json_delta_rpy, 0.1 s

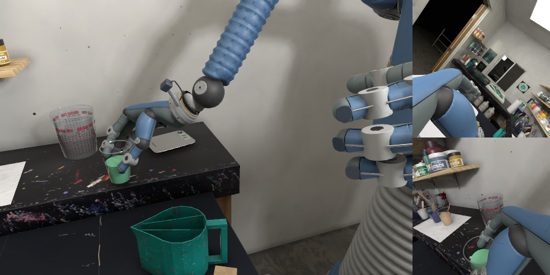R 961 -240 86, 65 19 -73, 35 -93 7, 58, tips 26 30 198, 37 114 200, 7 114 199, -22 108 194. L 658 261 363, 70 -66 -27, -70 -71 -6, 154, tips 26 17 196, 37 -167 199, 7 -168 200, -22 -169 194. Camera 934 532 477, -26 -87 -42, -95 30 -3

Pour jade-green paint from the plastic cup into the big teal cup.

{"right": {"position": {"x": -1.8, "y": 7.2, "z": 1.5}, "rotation": {"roll": 0.2, "pitch": 0.1, "yaw": 2.0}, "grip": 0.28}}
